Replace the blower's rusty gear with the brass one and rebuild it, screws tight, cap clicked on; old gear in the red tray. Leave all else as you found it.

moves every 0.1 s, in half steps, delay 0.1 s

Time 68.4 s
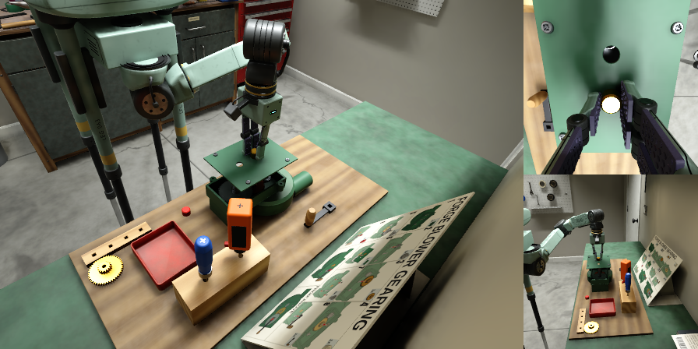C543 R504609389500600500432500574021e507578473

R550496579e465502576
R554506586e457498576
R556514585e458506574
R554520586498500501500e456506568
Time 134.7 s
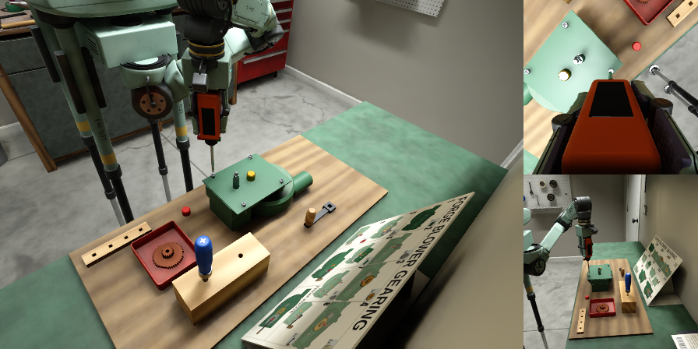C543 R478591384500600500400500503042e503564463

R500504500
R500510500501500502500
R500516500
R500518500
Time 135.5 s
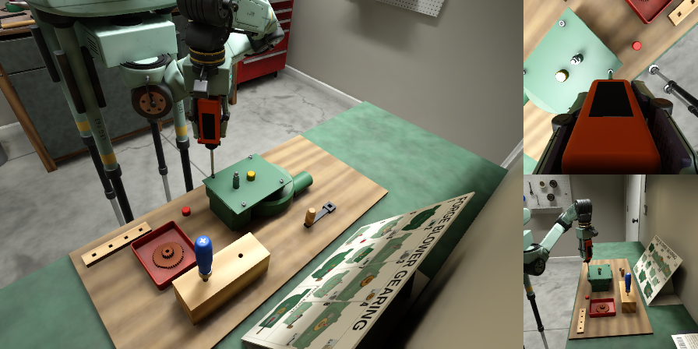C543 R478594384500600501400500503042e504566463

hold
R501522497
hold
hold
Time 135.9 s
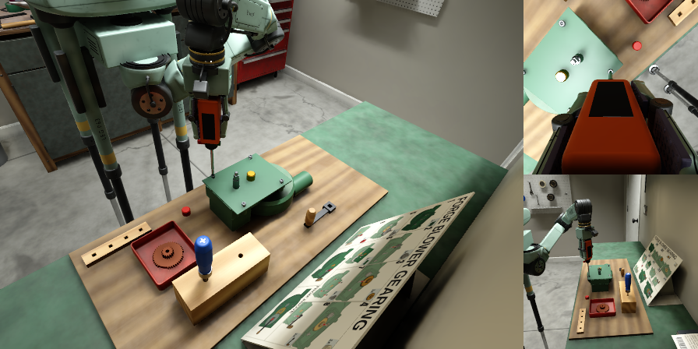C543 R478594384500600501400500503042e504566463

hold
R501522497
hold
R502522499
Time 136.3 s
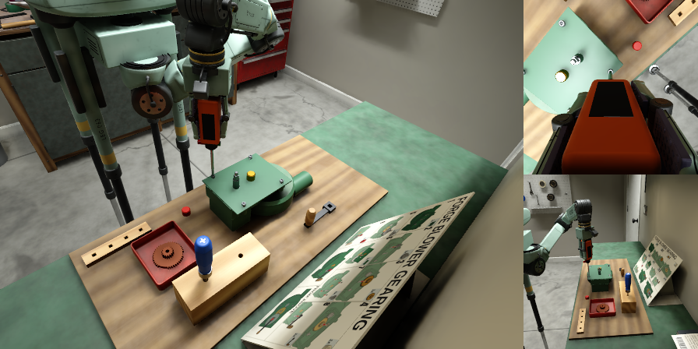C543 R478594384500600501400500503042e504566463

hold
hold
R501522497
hold
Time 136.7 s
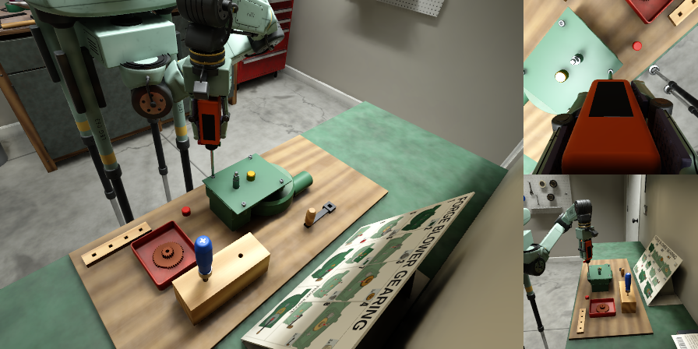C543 R478594384500600500400500503042e504566463

R501522497
hold
hold
R502522499
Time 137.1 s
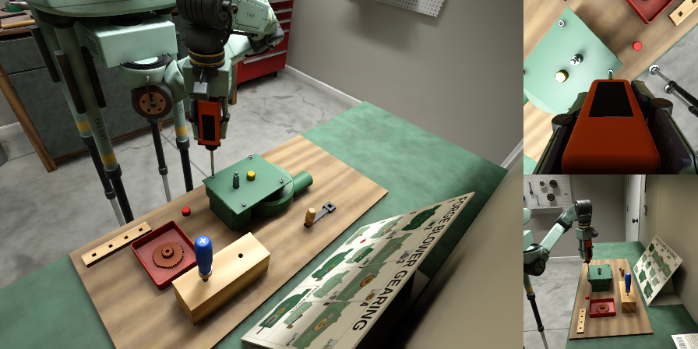C543 R478595384500600501400500503042e504566463

hold
hold
R501522497
hold
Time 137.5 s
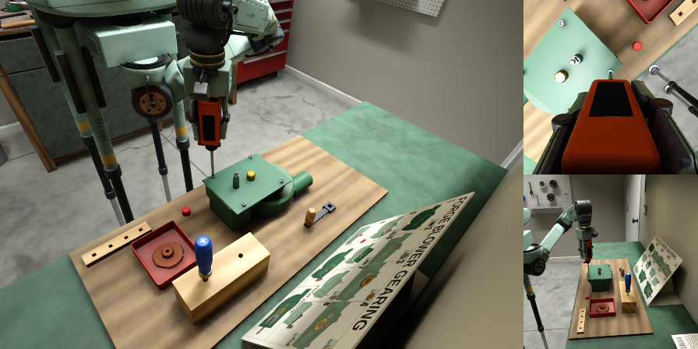C543 R478595384500600500400500503042e504566464

hold
hold
hold
hold
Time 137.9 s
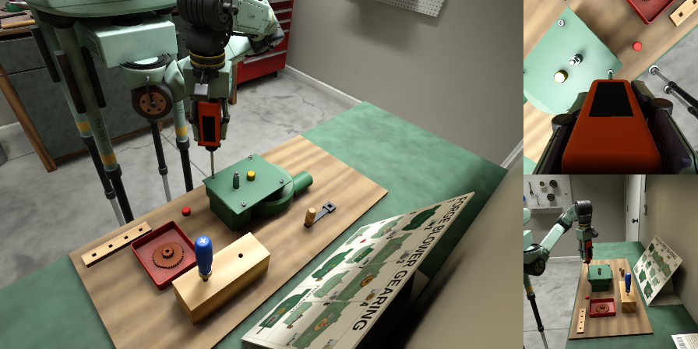C543 R478595384500600501400500502042e504566464

hold
hold
hold
R500510500
R500502500
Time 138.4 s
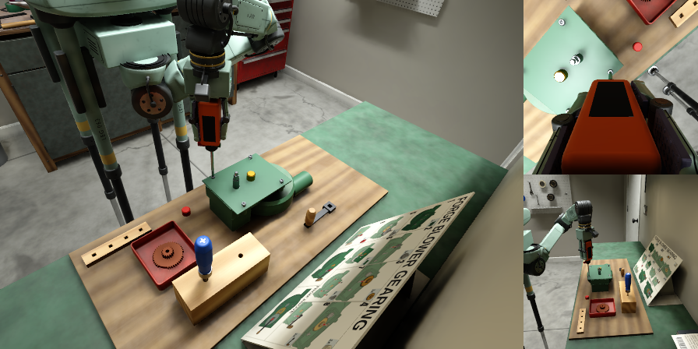C543 R478595384500600501400500501042e504566464

R500496500500500500500
R500490500500494500500
R500474500
R506460505
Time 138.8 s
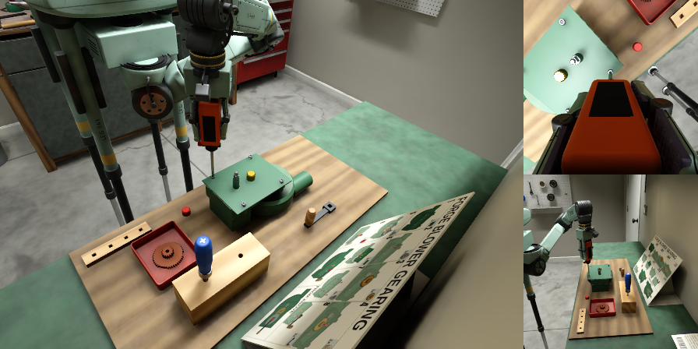C543 R478594384499600501400499499042e503565464

R520470519
R538484536500502500500
R558494553500504500500
R568498565500504500500e499536559
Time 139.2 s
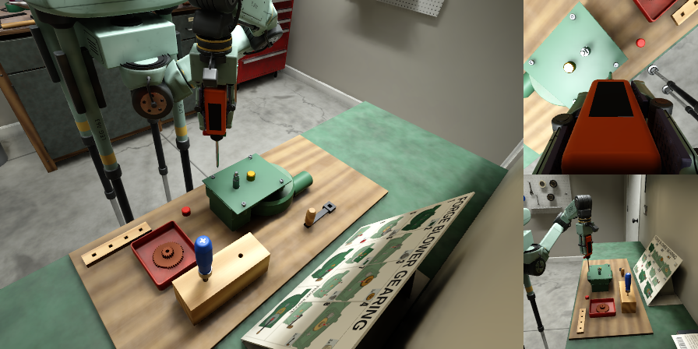C543 R484589389499600500400499500042e503568470

R570500564502504499500e487522565
R565500561502504499500e474506565
R550500545e476498549
R532504530499502498500e483500534
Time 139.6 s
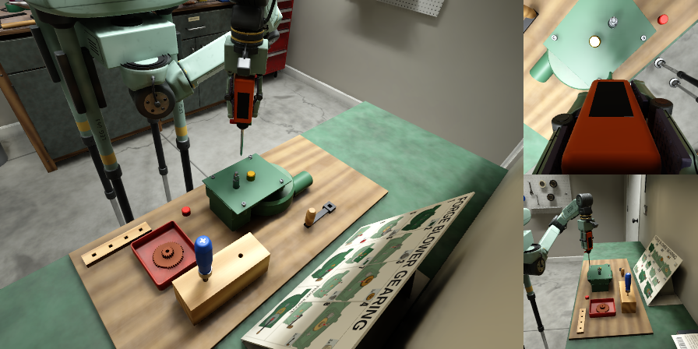C543 R498589402499600500400499503042e500571482

R517512514e488498523
R506520505e488496516
R500520500e487492512
R500518500e487492512
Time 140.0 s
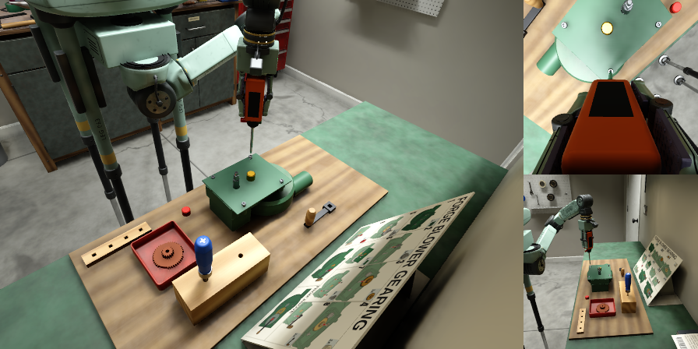C543 R501592405500600500400500504042e498571485

R500518500e493498511
R500518500
R502520499
R502522499
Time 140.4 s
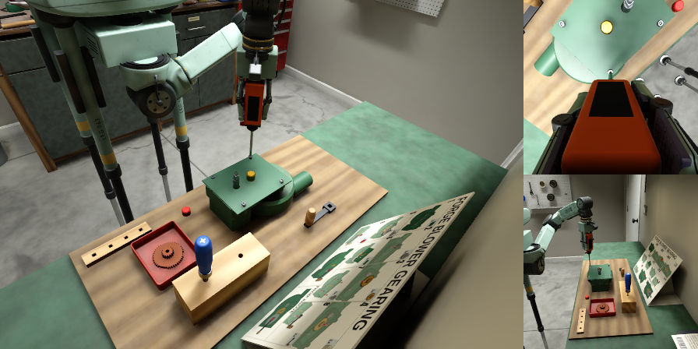C543 R501594405500600500400500504042e496569487

hold
hold
hold
R501522497
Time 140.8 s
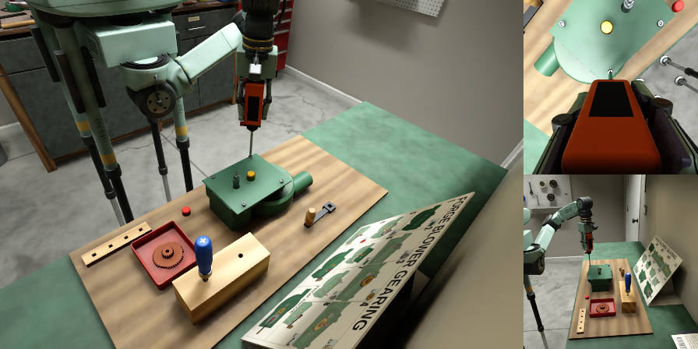C543 R501594405500600500400500504042e496570487

hold
R501522497
R502522499
R502522499
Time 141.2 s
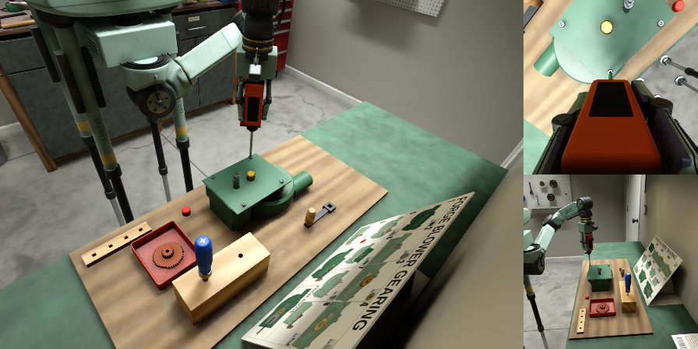C543 R501594405500600500400500504042e496570487

hold
R501522497
hold
R501522497
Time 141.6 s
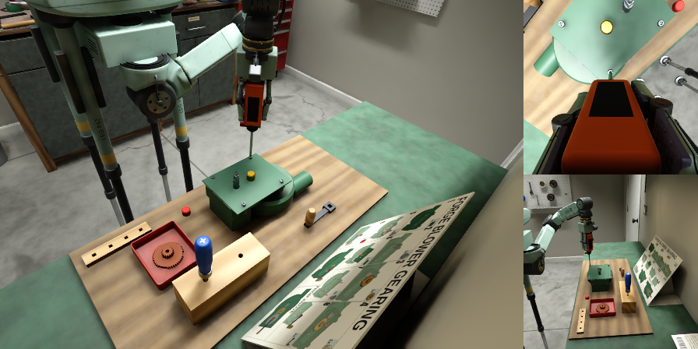C543 R501594405500600500400500504042e496570487

R502522499
hold
R502522499
hold
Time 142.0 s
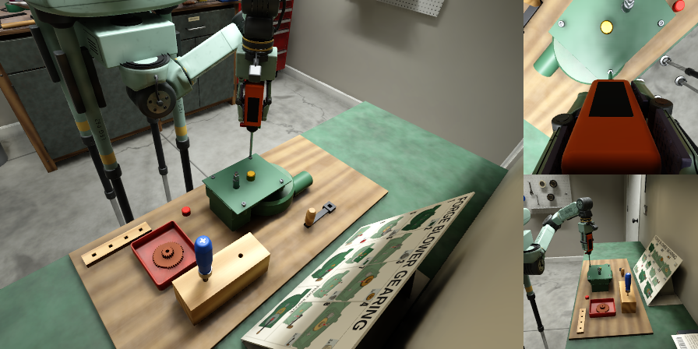C543 R501595405500600500400500504042e496570487

R501522497
hold
hold
R502522499
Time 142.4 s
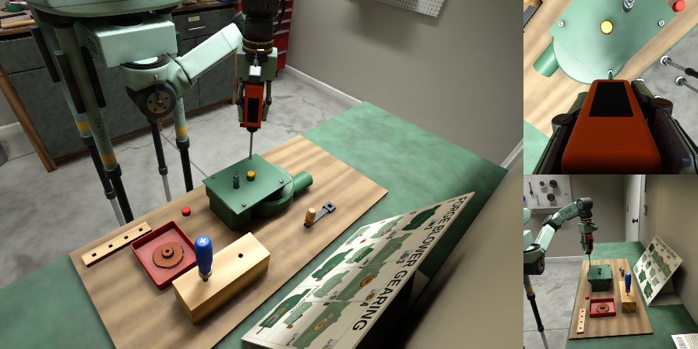C543 R501595405500600500400500504042e496570487

hold
hold
hold
hold
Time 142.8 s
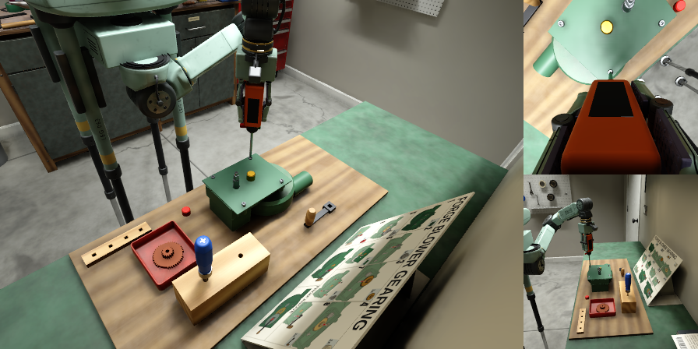C543 R501595405500600500400500503042e496570488

hold
hold
hold
R501510497
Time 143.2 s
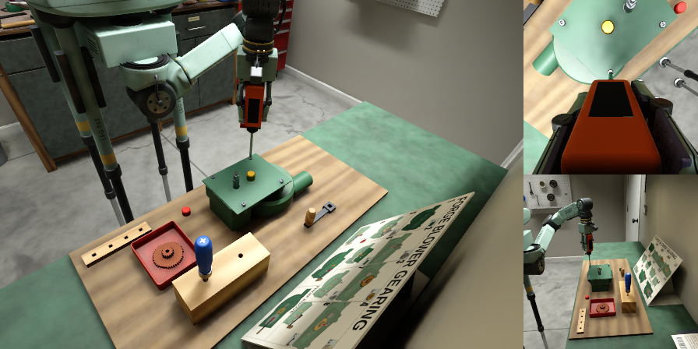C543 R501595405500600500400500502042e496570488

R501502497
R501496497502498499500e506504494
R501490497500494500500e508504491
R501474497500494500500e505496488
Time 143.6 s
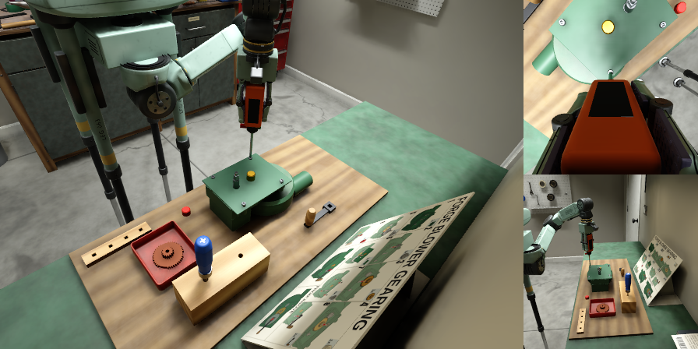C543 R501595405499600501400499500042e497571486

R506460494e507490481
R525468471500502500500e510482465
R549486447500504500500e518480448
R567498427500504500500
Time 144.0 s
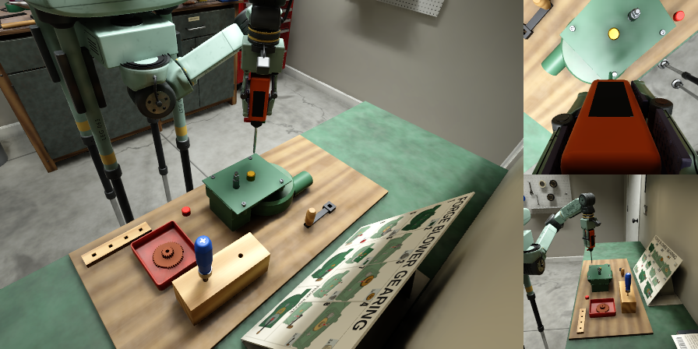C543 R505589401499600500400499500042e498569483

R572500421499506498500
R562500430
R551502442499504496500
R531508465
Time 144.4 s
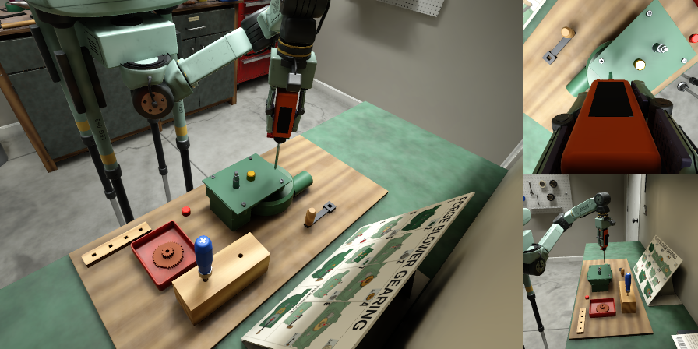C543 R518589386499600501400499503042e504567467

R512516486
R503522497
R502524499
R500522500
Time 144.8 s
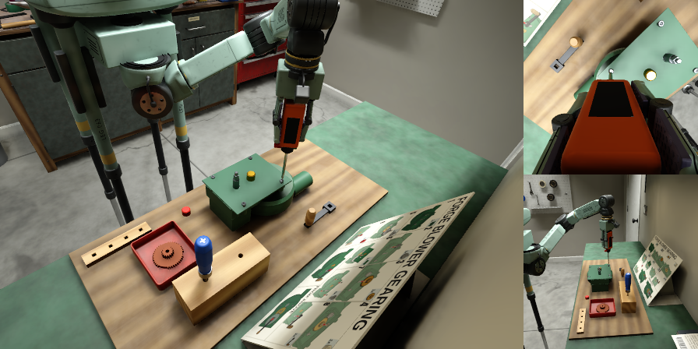C543 R521594383500600500400500503042e506569464

R500520500
R500522500
hold
R504522499501500502500
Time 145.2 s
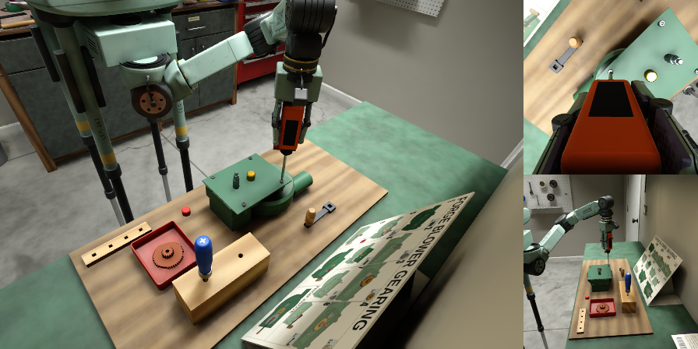C543 R521594383501600500400501503042e506569464

hold
hold
hold
R501522497
